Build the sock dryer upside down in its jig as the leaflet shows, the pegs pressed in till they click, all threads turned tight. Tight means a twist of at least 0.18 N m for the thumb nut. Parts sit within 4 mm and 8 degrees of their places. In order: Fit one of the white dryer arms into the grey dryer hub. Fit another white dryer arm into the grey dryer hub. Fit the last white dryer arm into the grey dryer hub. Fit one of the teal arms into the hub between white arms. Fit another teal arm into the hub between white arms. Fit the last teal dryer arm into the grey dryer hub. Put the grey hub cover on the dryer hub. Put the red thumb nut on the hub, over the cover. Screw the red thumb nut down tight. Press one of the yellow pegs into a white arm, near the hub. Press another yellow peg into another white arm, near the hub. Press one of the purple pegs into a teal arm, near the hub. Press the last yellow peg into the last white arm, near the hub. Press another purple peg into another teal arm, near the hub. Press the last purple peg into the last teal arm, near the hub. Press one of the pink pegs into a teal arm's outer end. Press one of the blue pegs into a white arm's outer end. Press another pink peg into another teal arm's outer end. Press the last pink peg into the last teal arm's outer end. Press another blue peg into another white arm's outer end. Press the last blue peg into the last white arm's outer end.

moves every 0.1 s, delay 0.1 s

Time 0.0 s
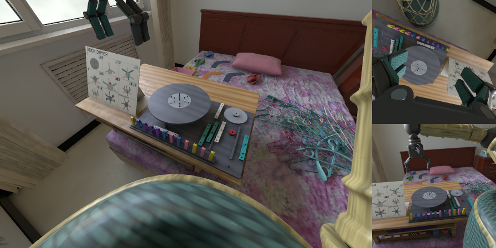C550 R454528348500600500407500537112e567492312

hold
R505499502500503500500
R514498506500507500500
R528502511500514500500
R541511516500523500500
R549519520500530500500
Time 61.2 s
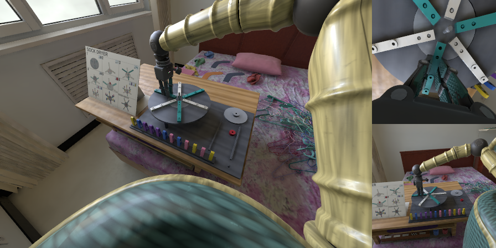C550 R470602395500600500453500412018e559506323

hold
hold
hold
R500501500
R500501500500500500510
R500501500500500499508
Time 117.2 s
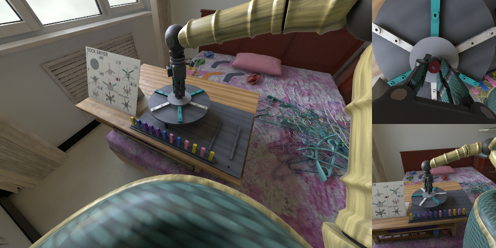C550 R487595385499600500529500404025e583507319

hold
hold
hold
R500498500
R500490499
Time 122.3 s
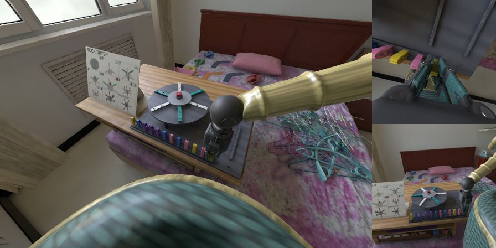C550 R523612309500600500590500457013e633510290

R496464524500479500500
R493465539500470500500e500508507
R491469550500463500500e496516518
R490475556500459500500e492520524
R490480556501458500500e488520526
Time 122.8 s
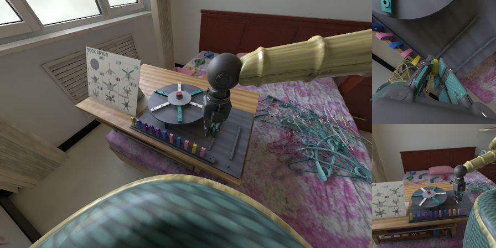C550 R520595327500600500600500506013e633513292

R490484557501457500500e485521528
R489487558501458500500e483521529
R490492556501462500500e482520528
R491496552501468500500e481518526
R492501543501475500500e483516521
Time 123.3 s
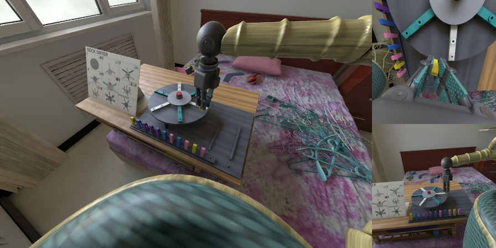C550 R515588358500600499569501573013e625524307

R493505534501482500500e486514517
R496507523502488500500
R498508512501493500500
R499506504
hold
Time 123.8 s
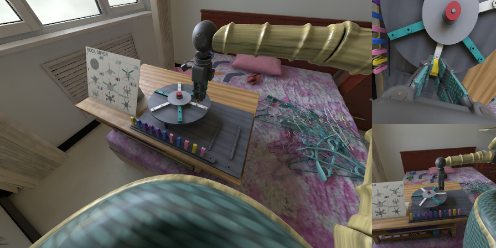C550 R512591371500600500548500588013e619531315

hold
hold
hold
R497503503
R495505506500499500500
R495505505
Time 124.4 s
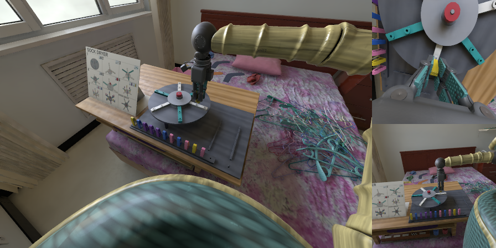C550 R511592372500600500547500588013e618531316

R497504502
R499504500501500500500
R500505500
R500506500
R500506500
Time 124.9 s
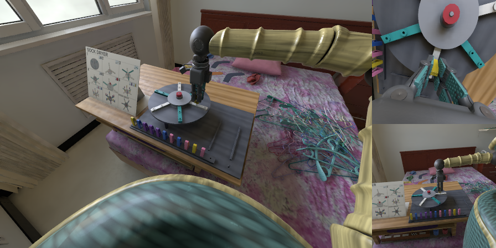C550 R511594373500600501547499588013e617532317

R500507500
R500509500
R499510500
R499512500
hold
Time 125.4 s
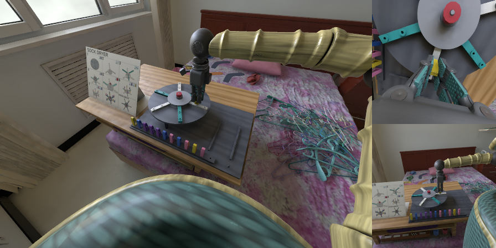C550 R511596373500600501547499588013e617533317

R500508500
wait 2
R500504500
R500500500499500500511
R500499500
hold
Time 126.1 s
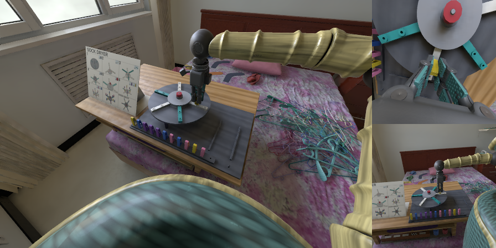C550 R511596373500600500547500588025e617533317

hold
R499498500
R499489500
R500479499
R500475495500503500500
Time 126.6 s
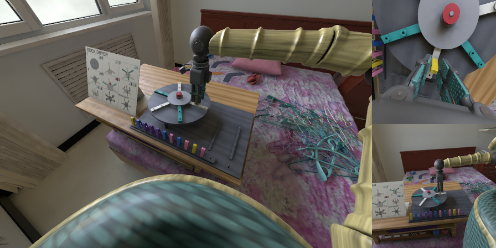C550 R511593373500600500547500588024e617532317

R499477490500507500500e501488494
R498485477500514500500e504487491
R497493463500522500497e507483486
R496499453500531500500
R495504448500538500500
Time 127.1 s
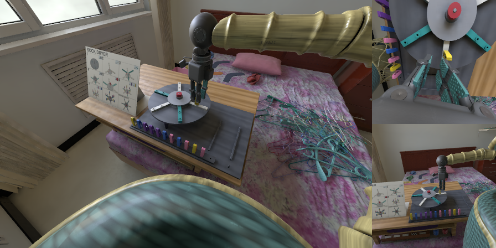C550 R509585358500600501574499567021e620521310

R495508448499541500500
R496511449499542500500
R496515451499542500500e500476483
R496519452499541500500e497478485
R496522457499536500500e495480488
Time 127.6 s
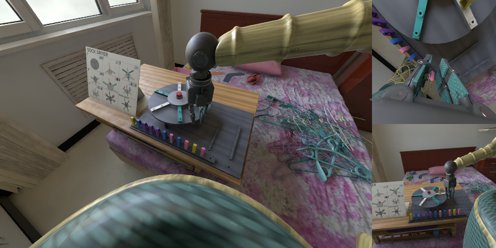C550 R507590333500600501600500503021e620509301

R497523464499530500500e493484492
R498523474499523500500e493489497
R498522483500517501500e493495501
R499517491500510501500
R500511496499506500500
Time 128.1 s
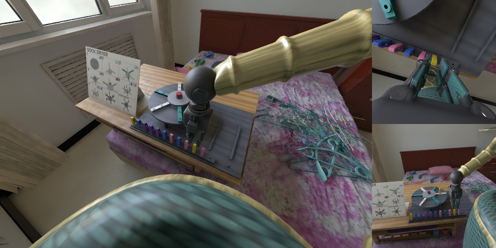C550 R506603318500600501591500458021e617501298

R500506499
hold
hold
hold
R499507500501500500500
R499516500501501500500
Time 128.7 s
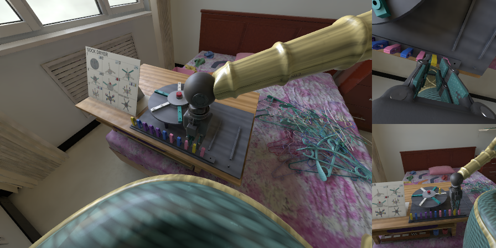C550 R506605317500600500589500455021e616502299

R499521500
R500521500
R500517500
R500512500
R500506500
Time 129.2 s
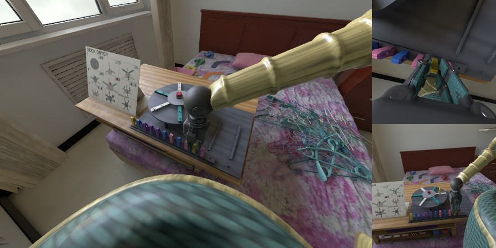C550 R506615317500600500589500454021e613504303

hold
hold
R500500499500500500479
hold
hold
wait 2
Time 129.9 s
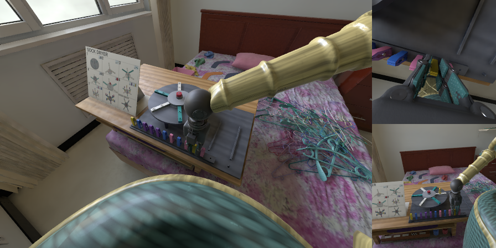C550 R506616317500600501589500454014e612505304

hold
hold
hold
R499490501
R499479501
R499468504500499500500e509492488
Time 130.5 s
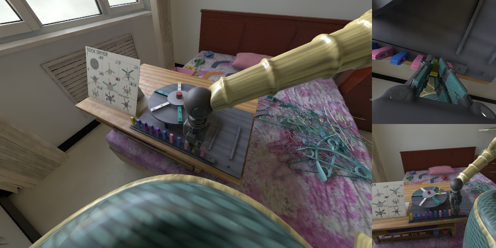C550 R506612317500600501589500454013e613503301

R498461510500497500500e509493488
R494460526500495500500e503496494
R491464541500494500500
R488470551499492500500
R487476556500491500500
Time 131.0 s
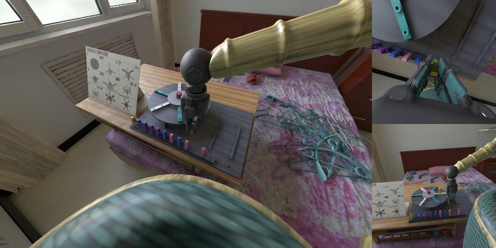C550 R502592334500600500593500464013e614502301

R487482558501491500500
R487485559501490500500e480513523
R487488561501489500500e478515525
R486491561501490500500e475516526
R486493561501490500500
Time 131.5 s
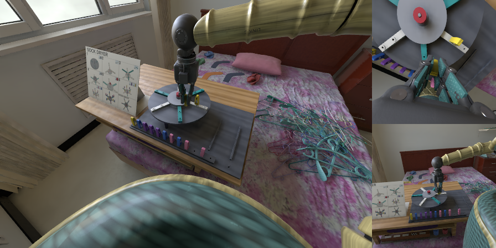C550 R495584366500600499598500481013e602509313

R486495561501490500500
R487497561501490500500
R487500561502491499500
R487504557502492499500
R488508550501494500500
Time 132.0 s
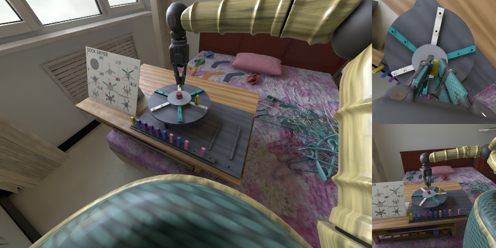C550 R489582395500600499600500497013e588517324

R492514537501496500500
R495518524502497500500
R497518511
R499514503501499500500
R500508501
